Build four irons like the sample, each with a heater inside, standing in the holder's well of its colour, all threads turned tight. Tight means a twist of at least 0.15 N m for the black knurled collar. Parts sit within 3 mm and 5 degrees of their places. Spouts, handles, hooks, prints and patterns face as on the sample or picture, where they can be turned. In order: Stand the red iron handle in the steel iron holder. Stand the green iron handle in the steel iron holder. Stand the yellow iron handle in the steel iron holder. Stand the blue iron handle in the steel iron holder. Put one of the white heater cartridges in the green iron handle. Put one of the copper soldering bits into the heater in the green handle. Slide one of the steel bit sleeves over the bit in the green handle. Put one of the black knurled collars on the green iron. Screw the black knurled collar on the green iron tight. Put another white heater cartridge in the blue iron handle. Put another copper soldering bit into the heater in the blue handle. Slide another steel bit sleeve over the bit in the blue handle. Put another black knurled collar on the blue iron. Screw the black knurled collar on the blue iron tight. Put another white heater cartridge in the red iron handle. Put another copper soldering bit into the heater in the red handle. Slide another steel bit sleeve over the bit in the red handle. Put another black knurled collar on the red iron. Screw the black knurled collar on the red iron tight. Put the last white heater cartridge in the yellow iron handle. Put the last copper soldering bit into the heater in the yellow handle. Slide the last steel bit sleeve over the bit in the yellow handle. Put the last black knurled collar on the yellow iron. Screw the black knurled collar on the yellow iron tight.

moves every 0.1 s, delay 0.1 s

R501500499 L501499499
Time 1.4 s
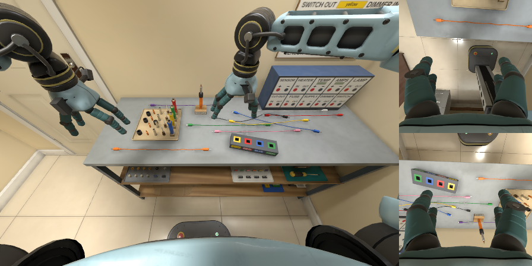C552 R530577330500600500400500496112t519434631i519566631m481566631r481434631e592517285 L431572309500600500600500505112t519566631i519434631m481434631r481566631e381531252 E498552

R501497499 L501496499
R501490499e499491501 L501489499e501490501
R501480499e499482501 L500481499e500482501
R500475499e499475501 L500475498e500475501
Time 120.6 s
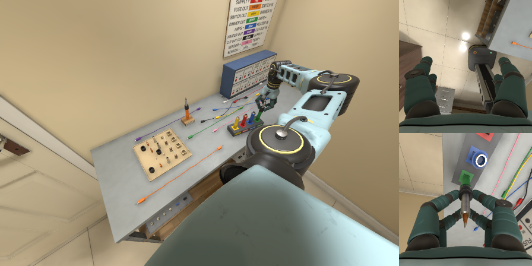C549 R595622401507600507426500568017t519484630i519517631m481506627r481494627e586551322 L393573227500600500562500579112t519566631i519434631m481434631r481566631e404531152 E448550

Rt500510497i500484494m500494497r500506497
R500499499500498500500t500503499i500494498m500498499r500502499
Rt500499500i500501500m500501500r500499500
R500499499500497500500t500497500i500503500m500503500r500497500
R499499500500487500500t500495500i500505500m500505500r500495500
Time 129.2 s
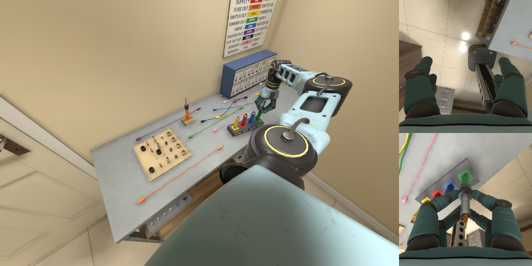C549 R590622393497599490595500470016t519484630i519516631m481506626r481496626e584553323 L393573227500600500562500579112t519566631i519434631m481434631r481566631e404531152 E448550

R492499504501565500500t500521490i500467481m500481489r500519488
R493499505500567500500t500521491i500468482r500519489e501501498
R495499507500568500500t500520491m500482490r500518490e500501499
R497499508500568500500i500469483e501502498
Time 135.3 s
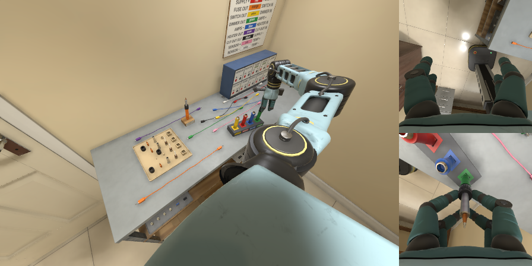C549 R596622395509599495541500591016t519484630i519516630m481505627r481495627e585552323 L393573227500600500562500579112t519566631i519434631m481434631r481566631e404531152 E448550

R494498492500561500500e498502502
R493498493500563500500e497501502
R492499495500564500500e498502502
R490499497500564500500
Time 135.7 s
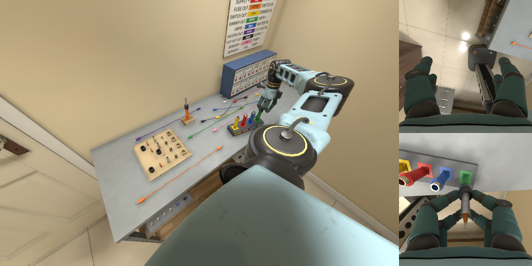C549 R593621393504599490592500538016t519484629i519516630m481505627r481495627e585553323 L393573227500600500562500579112t519566631i519434631m481434631r481566631e404531152 E448550

R490499499500564500500
R491499501500564500500
R492499503500564500500
R493499504500564500500e501501498
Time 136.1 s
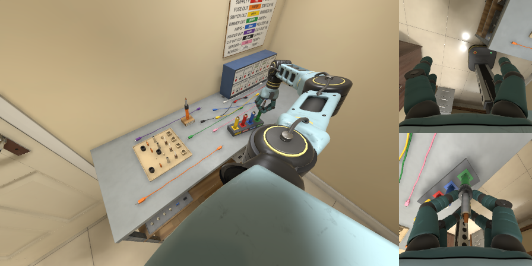C549 R590621393496599490592500460016t519484629i519516630m481505627r481495627e584553324 L393573227500600500562500579112t519566631i519434631m481434631r481566631e404531152 E448550

R494499505500564499500e501501497
R495499506501564499500e502501497
R497498507501564500500e503500497
R499498508501564500500e502501498
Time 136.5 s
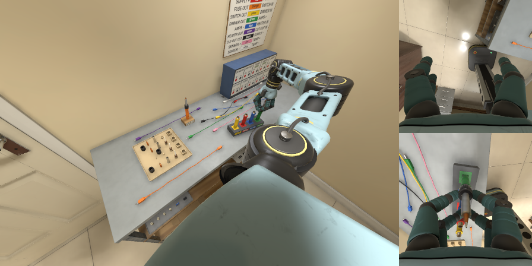C549 R587621396491600496535499406016t519484629i519516630m481505627r481495627e585553323 L393573227500600500562500579112t519566631i519434631m481434631r481566631e404530152 E448550

R501499508500564500500
R503499507500564500500
R505499506500565500500
R506499506501565500500
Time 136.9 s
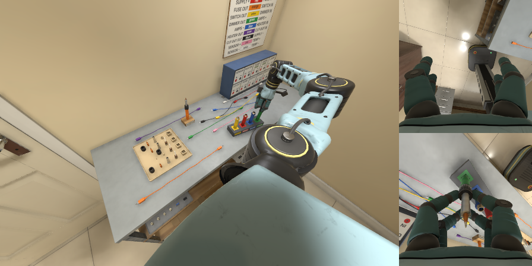C549 R588622399491600504457499410016t519484629i519516630m481505627r481495627e586553322 L393573227500600500562500579112t519566631i519434631m481434631r481566631e404531152 E448550

R507498505501564500500
R508499503500562500500e502499499
R508499501500554500500e501501499
R506499500500543499500
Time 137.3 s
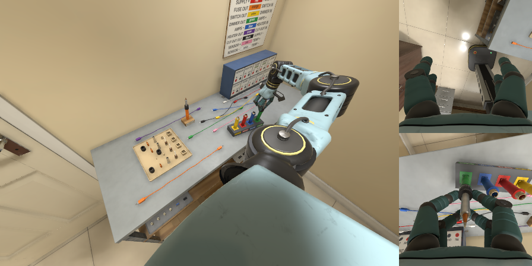C549 R590622402496600509406500467016t518484629i519516630m481505627r481495627e586552322 L393573227500600500562500579112t519566631i519434631m481434631r481566631e404531152 E448550

R504499499500526499500
R502499498500512500500
hold
hold
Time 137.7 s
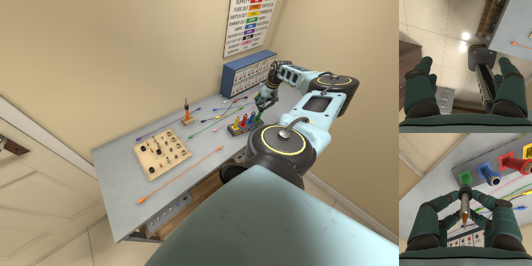C549 R592622402500600509400500497016t518484629i519516630m481505627r481495627e586552322 L393573227500600500562500579112t519566631i519434631m481434631r481566631e404531152 E448550

R502499498500509500500
R503499498500517499500
R504499498500522499500t501526487i499460473
R503499498500521500500
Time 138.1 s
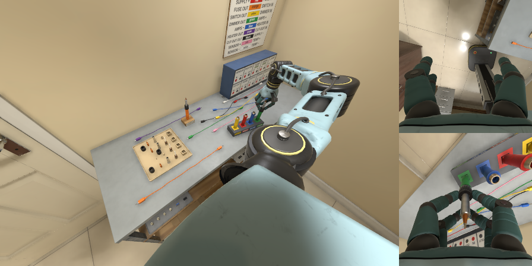C549 R592622402501600509400500509016t518484629i519516630m481505627r481495627e586551322 L393573227500600500562500579112t519566631i519434631m481434631r481566631e404531152 E448550

R502498498501515500500
hold
hold
hold
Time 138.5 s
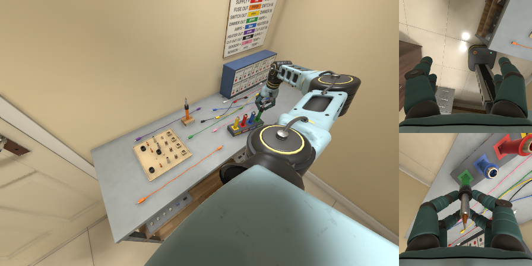C549 R593622402502599510403500525016t518484630i519516630m481505627r481495627e586551321 L393573227500600500562500579112t519566631i519434631m481434631r481566631e404531152 E448550

R499499499500490500500
R498499499500479500500t501520491i499468482m500477485r500523485
R497499499500476500500t500507498i500488496m500492496r500508496
R498499499500481500500t500499500i500501500m500501500r500499500
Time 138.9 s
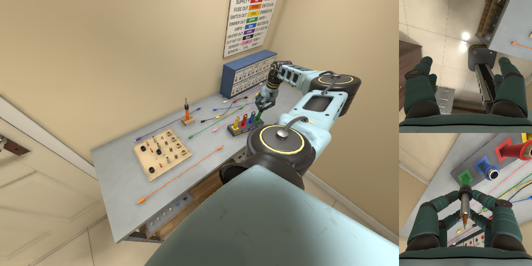C549 R592622402501599510400500509016t518484630i519516630m481505627r481495627e587551321 L393573227500600500562500579112t519566631i519434631m481434631r481566631e404531152 E448550

R499499499500489500500t500497500i500503500m500503500r500497500
Rt500496500i500504500m500504500r500496500
hold
Rm500504500r500496500
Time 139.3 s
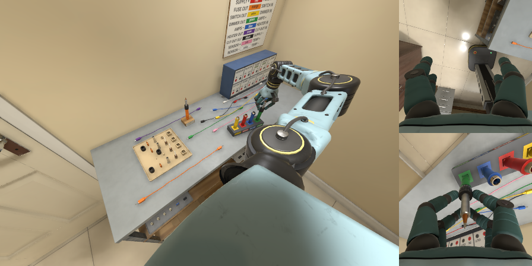C549 R592622402500600510400500496024t518480630i519520631m481509628r481491628e586551322 L393573227500600500562500579112t519566631i519434631m481434631r481566631e404531152 E448550

Rm500508502r500491502
Rt500499501i500501500m500510503r500490503
R500498498m500509503r500491503
R500495498i500501500m500506502r500494502
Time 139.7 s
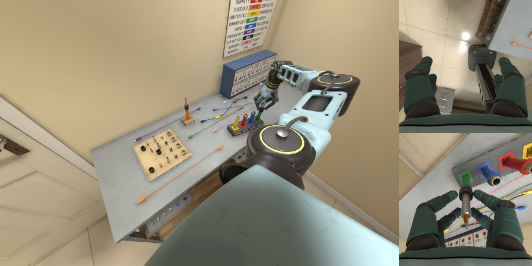C549 R592622402500600510400500496027t518478631i519522631m481517630r481483630e586551322 L393573227500600500562500579112t519566631i519434631m481434631r481566631e404531152 E448550

R500490499t500502500i500498500m500502501r500498501
R500481499t500504499i500493499m500494499r500506499e503502498
R500472499t501502500i500498500m500499500r500501500e503501496
R500464498t500505498i500492497m500491497r500509497e503497496
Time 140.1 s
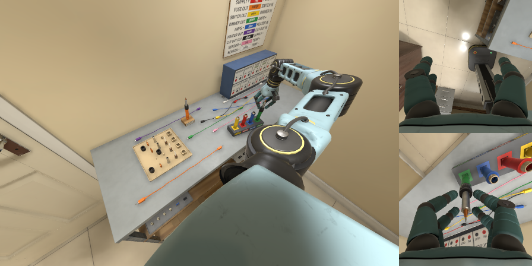C549 R592617402500600510400500496022t518481631i519519631m481518631r481482631e587551320 L393573227500600500562500579112t519566631i519434631m481434631r481566631e404531152 E448550

R500461498t500499501i500502501m500502501r500498501e502495498
R496463497t500499501i500502501m500503501r500497501
R490469495500499500500
R477478490500496500500
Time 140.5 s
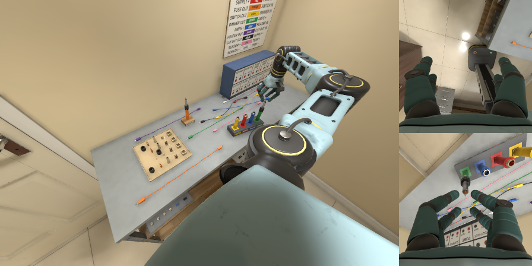C549 R591605402499599510400500496022t518481631i519518631m481518631r481482631e588550319 L393573227500600500562500579112t519566631i519434631m481434631r481566631e404531152 E448550

R465485485501494500500
R452492479502493500500
R445497476502492500500
R441501474501491501500
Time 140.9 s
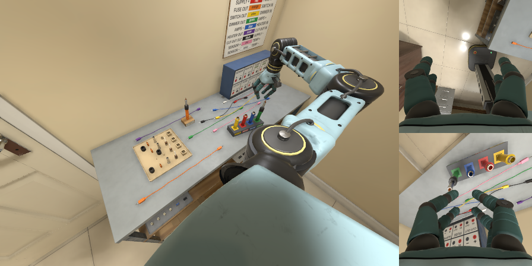C549 R577600396500599512401501489022t518480631i519519631m481519631r481481631e592548314 L393573227500600500562500579112t519566631i519434631m481434631r481566631e404531152 E448550

R439504474501490501500e504503494
R439507474501490502500
R439509474501490502500
R440510474501491502500
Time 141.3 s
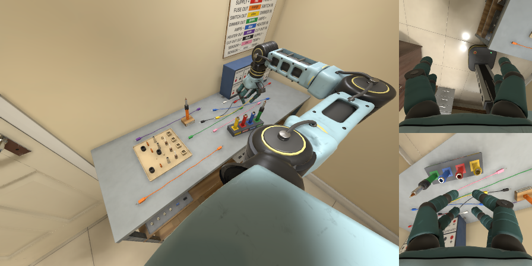C549 R556601388498599514403501477022t518480631i519519631m481519631r481481631e593548313 L393573227500600500562500579112t519566631i519434631m481434631r481566631e404531152 E448550

R439511474501491502500
R439512474502491502500
R439513474502490502500
R440513474501490502500e484506521
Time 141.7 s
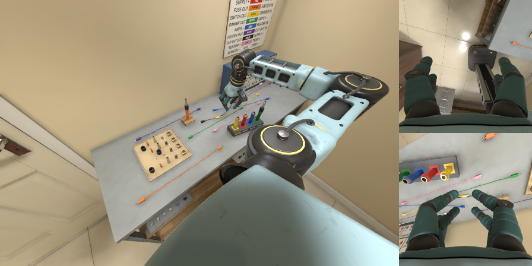C549 R534606379495599516406501467022t518480631i519519631m481519631r481481631e590548317 L393573227500600500562500579112t519566631i519434631m481434631r481566631e404531152 E448550

R440514474501490501500e481508524
R441515475501491501500
R441516475502491502500
R442516475502490502500
